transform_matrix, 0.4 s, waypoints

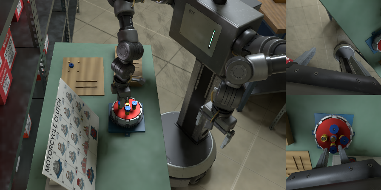R 536 -20 122, 0 0 -100, 33 94 0, 31. L 447 390 293, 0 0 -100, 0 -100 0, 110. Camera 1080 665 1151, -47 -48 -74, -78 62 9
right matrix: -0.943 0.333 0.003 0.536 0.333 0.943 0.001 -0.020 -0.002 0.002 -1.000 0.122; gripper: 0.031
left matrix: 1.000 0.001 0.000 0.447 0.001 -1.000 0.000 0.390 0.000 0.000 -1.000 0.293; gripper: 0.110

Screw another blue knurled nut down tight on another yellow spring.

right matrix: -0.849 0.529 0.003 0.536 0.529 0.849 0.000 -0.020 -0.002 0.002 -1.000 0.122; gripper: 0.011
left matrix: 1.000 0.005 0.000 0.447 0.005 -1.000 0.000 0.390 0.000 0.000 -1.000 0.293
